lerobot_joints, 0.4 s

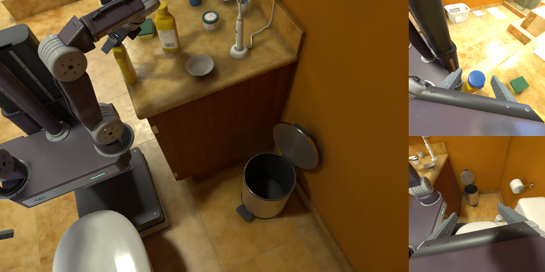R joints 15 17 83 50 97 65, 409 -72 980, -3 79 -61, 99 12 11, 110. L joints 107 -4 94 -40 107 110, -150 320 1011, -50 -47 -73, -68 73 -1, 80. Torso joints 418. Camera 689 369 1671, -49 12 -87, 38 92 -9
{"right_j1.pos": 14.5, "right_j2.pos": 16.8, "right_j3.pos": 82.8, "right_j4.pos": 49.9, "right_j5.pos": 96.9, "right_j6.pos": 64.6, "right_grip.pos": 100, "left_j1.pos": 107.3, "left_j2.pos": -3.6, "left_j3.pos": 94.4, "left_j4.pos": -40.3, "left_j5.pos": 106.9, "left_j6.pos": 109.5, "left_grip.pos": 73, "t1.pos": 417.5}

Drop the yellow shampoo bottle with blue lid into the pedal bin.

{"right_j1.pos": 14.5, "right_j2.pos": 16.7, "right_j3.pos": 82.8, "right_j4.pos": 49.9, "right_j5.pos": 96.9, "right_j6.pos": 64.6, "right_grip.pos": 100, "left_j1.pos": 107.4, "left_j2.pos": -3.7, "left_j3.pos": 95.1, "left_j4.pos": -40.7, "left_j5.pos": 106.4, "left_j6.pos": 109.7, "left_grip.pos": 37, "t1.pos": 417.5}
